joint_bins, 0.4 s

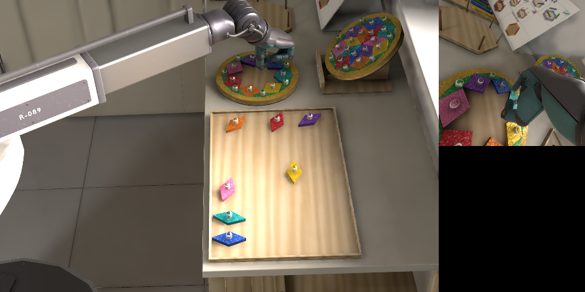R joints -44 91 241 7 -54 -11, 629 598 40, 1 0 -100, 61 79 1, 7, tips 18 29 104, 18 66 105, 6 36 86, -9 31 78, -18 32 69. Torso joints 511. Camera 874 -869 1154, -19 70 -68, 97 22 -4

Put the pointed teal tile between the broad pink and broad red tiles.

153 128 82 159 119 75 20 128 128 128 128 128 128 128 128 128 128 128 128 128 128 128 128
